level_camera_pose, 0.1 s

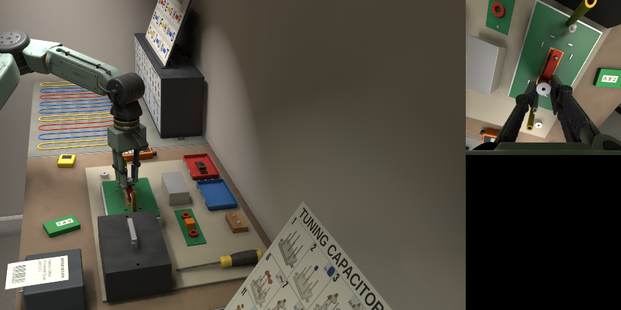R -228 655 1125, 0 100 1, -76 0 -64, 26. Base. Camera 750, 3 45 89, 100 -7 0
R443664531500600501424500436026 B500500500

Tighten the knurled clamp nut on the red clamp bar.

R443664531500600501424500436016
